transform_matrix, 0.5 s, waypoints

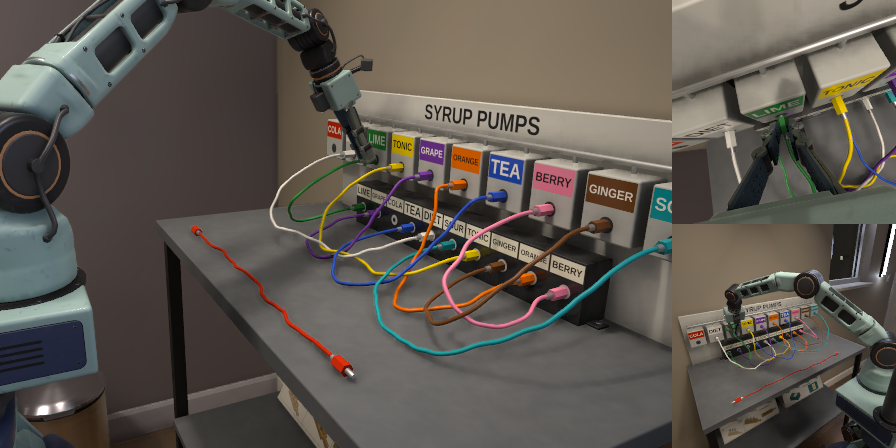R 702 333 1036, 49 -3 -87, -5 -100 0, 15. Base. Camera 49 -727 1221, 47 84 -27, 88 -48 2
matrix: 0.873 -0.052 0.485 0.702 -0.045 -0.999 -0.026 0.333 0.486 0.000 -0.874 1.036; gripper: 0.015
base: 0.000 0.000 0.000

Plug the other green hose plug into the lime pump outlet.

matrix: 0.869 -0.026 0.494 0.701 -0.023 -1.000 -0.011 0.332 0.494 -0.002 -0.869 1.033; gripper: 0.030
